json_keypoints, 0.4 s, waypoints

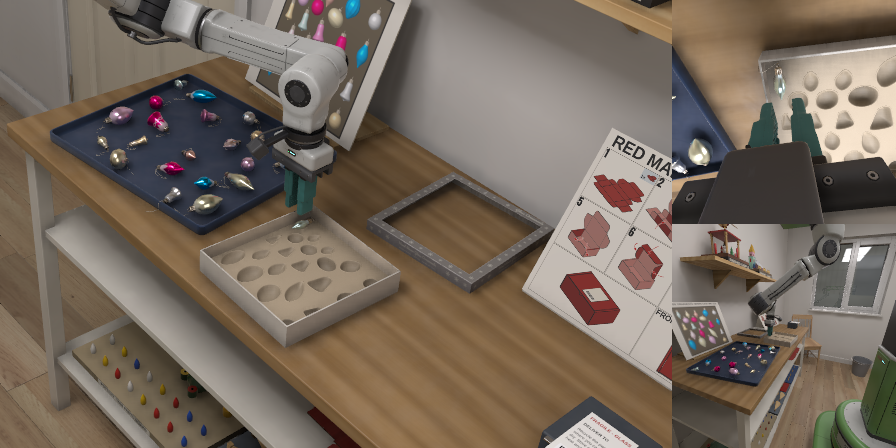R 689 -216 77, 0 0 -100, 5 -100 0, 18. Base. Camera -292 -1285 1087, 57 57 -59, 75 -66 9
{"arm": {"points": [689.1, -215.5, 196.9, 688.4, -196.7, 76.9, 690.5, -234.6, 76.9]}, "base": [0.0, 0.0, 0.000]}

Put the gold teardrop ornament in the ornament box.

{"arm": {"points": [661.4, -114.5, 217.2, 669.2, -93.6, 97.3, 654.1, -134.9, 97.1]}, "base": [0.1, 0.0, 0.000]}
